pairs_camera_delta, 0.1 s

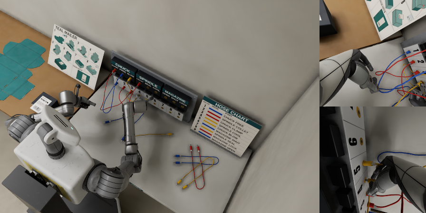R -150 -60 1982, -31 -65 70, 12 70 71, 0, tips 18 38 122, 19 60 123, 7 48 67, -11 46 60. L -409 -13 1859, 79 28 54, 55 6 -83, 12, tips 16 -31 123, 18 -70 124, 7 -47 80, -11 -43 71. Base. Camera 1715, 8 -54 -84

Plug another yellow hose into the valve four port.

R: position x=+4 y=-4 z=+3 rotation rx=-0.1 ry=+0.0 rz=-0.1 thumb thumb_x=+4 thumb_y=+31 thumb_z=-16 index index_x=+6 index_y=-26 index_z=-18 middle middle_x=+0 middle_y=-1 middle_z=+1 ring ring_x=+0 ring_y=+0 ring_z=+0 | L: position x=+0 y=+0 z=+0 rotation rx=+0.0 ry=+0.0 rz=+0.0 grip=-1 thumb thumb_x=+0 thumb_y=+0 thumb_z=+0 index index_x=+0 index_y=+1 index_z=+0 middle middle_x=+0 middle_y=+0 middle_z=+0 ring ring_x=+0 ring_y=+0 ring_z=+0 | base forward=+0 left=+0 turn_left=+0.0
